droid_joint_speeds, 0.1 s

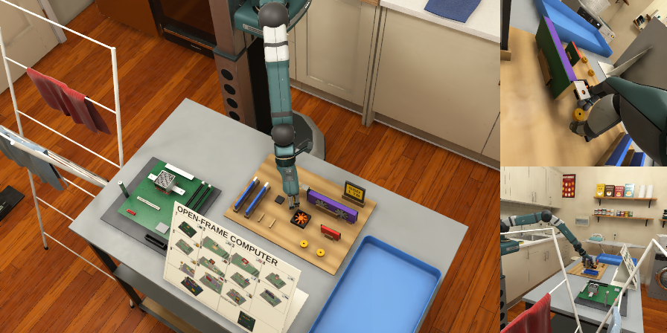R joints 54 66 71 6 0, 486 -565 32, 0 0 -100, 59 -81 0, 34, tips 15 23 124, 24 71 125, 7 72 125. Torso joints 750. Base. Camera 986 -1328 1547, -38 43 -82, 83 55 -9

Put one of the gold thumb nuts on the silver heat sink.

[-0.01, 0.02, 0.01, -0.03, 0.01, 0.65, 0.000, 0.000, 0.000, 0.000, 0.000, 0.000, 0.000, 0.000, 0.000, 0.000, 0.000, 0.000, 0.00]
